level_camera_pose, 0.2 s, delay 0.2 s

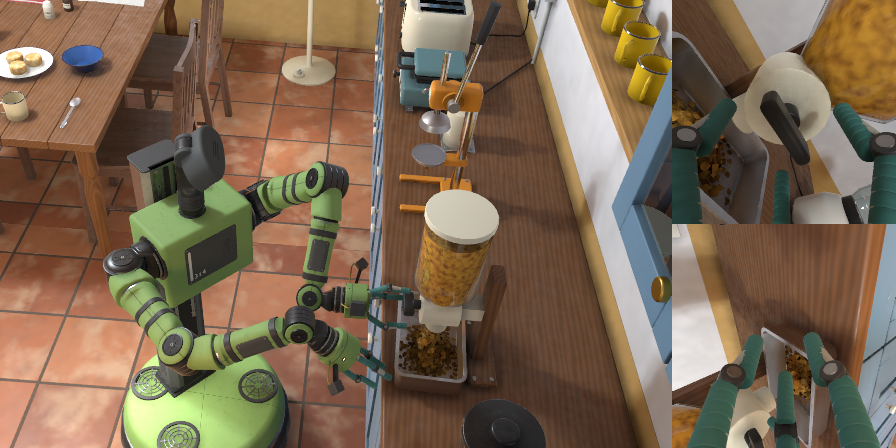R 175 1349 950, 79 60 -9, -58 69 -43, 41. L 243 1330 1138, 100 0 -5, 0 -100 0, 87. Camera 1501, 4 69 73, 100 -6 0
R544837487579560491442569457041 L561832535600500495500400500087

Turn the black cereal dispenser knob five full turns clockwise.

L561832535600500495503421561087
